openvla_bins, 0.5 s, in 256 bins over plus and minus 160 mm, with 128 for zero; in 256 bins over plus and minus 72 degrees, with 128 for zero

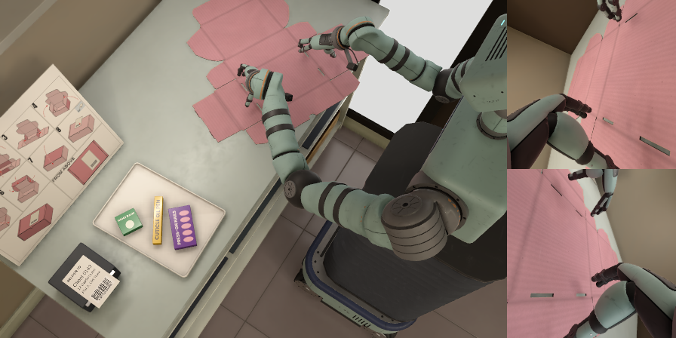R 190 -348 1571, 1 9 100, -98 -20 3, 81, tips 13 -10 103, 18 89 104, 3 90 105. L -24 -231 1515, -34 38 86, 15 92 -35, 81, tips 13 10 103, 18 -89 104, 3 -90 105. Base. Camera 2162, 2 -39 -92

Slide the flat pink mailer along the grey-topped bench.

128 136 145 128 128 128 255 128 128 128 128 128 128 128 128 128 128 135 146 128 128 128 255 128 128 128 128 128 128 128 128 128 128 128 128
